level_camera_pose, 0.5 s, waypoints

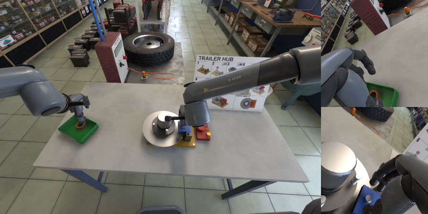R 103 517 357, -2 100 0, 10 1 99, 37, tips 17 20 124, 26 75 124, 6 73 124, -13 40 66. L -320 443 350, 0 100 1, 29 1 -96, 29, tips 18 -16 108, 27 -78 109, 6 -44 75, -13 -40 66. Head -2 49. Camera 1479, 0 75 66, 100 0 0
R526629339498600500510501599037t500500500i500500500m500500500r500500500 L420611337500600501529501404029t500500500i500500500m500500500r500500500 E500500

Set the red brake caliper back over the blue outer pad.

R544619342498600500492500600046t500496500i500503501m500505500 Lt500501500
